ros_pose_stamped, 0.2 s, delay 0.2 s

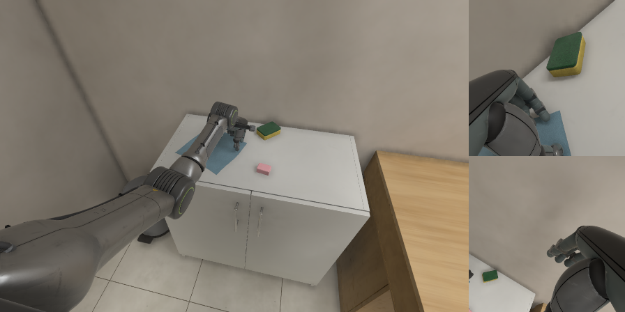R 709 -36 799, 0 0 -100, 100 0 0, 114, tips 18 -13 147, 25 124 148, 5 125 149, -15 125 145, -33 123 122. L 867 159 18, 0 0 -100, -99 12 0, 22, tips 18 -28 148, 18 -83 149, 7 -52 88, -12 -48 79, -26 -47 71. Head 13 45. Camera 136 18 682, 69 16 -71, 22 -98 0
right_pose: {position: {x: 0.7086, y: -0.0363, z: 0.7988}, orientation: {x: -0.708, y: -0.707, z: 0.001, w: 0.000}}
right_gripper: {position: 0.1142}
right_thumb: {thumb_x: 0.0177, thumb_y: -0.0127, thumb_z: 0.1470}
right_index: {index_x: 0.0251, index_y: 0.1241, index_z: 0.1484}
right_middle: {middle_x: 0.0047, middle_y: 0.1246, middle_z: 0.1491}
right_ring: {ring_x: -0.0149, ring_y: 0.1251, ring_z: 0.1447}
right_little: {little_x: -0.0334, little_y: 0.1230, little_z: 0.1224}
left_pose: {position: {x: 0.8667, y: 0.1594, z: 0.0178}, orientation: {x: 0.662, y: -0.749, z: 0.001, w: 0.001}}
left_gripper: {position: 0.0222}
left_thumb: {thumb_x: 0.0177, thumb_y: -0.0275, thumb_z: 0.1478}
left_index: {index_x: 0.0177, index_y: -0.0833, index_z: 0.1488}
left_middle: {middle_x: 0.0074, middle_y: -0.0518, middle_z: 0.0883}
left_ring: {ring_x: -0.0118, ring_y: -0.0477, ring_z: 0.0785}
left_little: {little_x: -0.0256, little_y: -0.0466, little_z: 0.0708}
head: {pan: 0.220, tilt: 0.779}

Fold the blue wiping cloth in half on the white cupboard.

right_pose: {position: {x: 0.7095, y: -0.0360, z: 0.7983}, orientation: {x: -0.707, y: -0.707, z: 0.001, w: 0.000}}
left_pose: {position: {x: 0.8615, y: 0.1608, z: 0.0131}, orientation: {x: 0.662, y: -0.749, z: -0.001, w: 0.003}}
left_gripper: {position: 0.0011}
left_thumb: {thumb_x: 0.0190, thumb_y: -0.0427, thumb_z: 0.1447}
left_index: {index_x: 0.0199, index_y: -0.0696, index_z: 0.1457}
left_middle: {middle_x: 0.0074, middle_y: -0.0518, middle_z: 0.0843}
left_ring: {ring_x: -0.0117, ring_y: -0.0477, ring_z: 0.0745}
left_little: {little_x: -0.0246, little_y: -0.0466, little_z: 0.0678}
